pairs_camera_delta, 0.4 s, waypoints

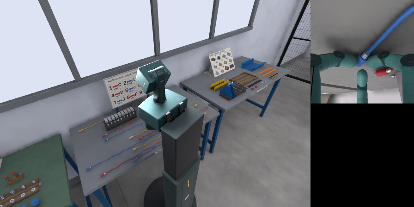R 202 36 1586, 20 39 90, -76 -52 40, 19, tips 0 -19 136, 15 9 136, -14 8 136. Base. Camera 1030, -8 -78 -62

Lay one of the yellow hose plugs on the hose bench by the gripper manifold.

position x=+0 y=+0 z=+0 rotation rx=+0.0 ry=-0.2 rz=+0.2 grip=+19 thumb thumb_x=+0 thumb_y=-8 thumb_z=+0 index index_x=+8 index_y=+4 index_z=+0 middle middle_x=-8 middle_y=+5 middle_z=+0 | base forward=+0 left=+0 turn_left=+0.0
